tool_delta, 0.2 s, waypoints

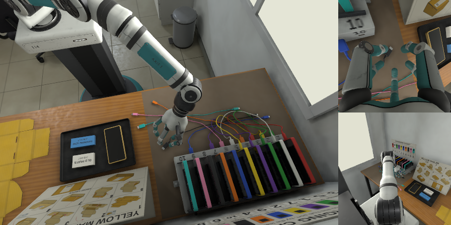R -27 710 185, -36 83 -43, -59 15 79, 59, tips 0 -38 146, 35 -12 147, 22 30 147, -22 30 147, -35 -11 147. Base. Camera 1599, -2 92 39, 100 2 0

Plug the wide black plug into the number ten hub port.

R496496500489476503515t500493500i507498500m504506500r496506500l493497500 B500500500
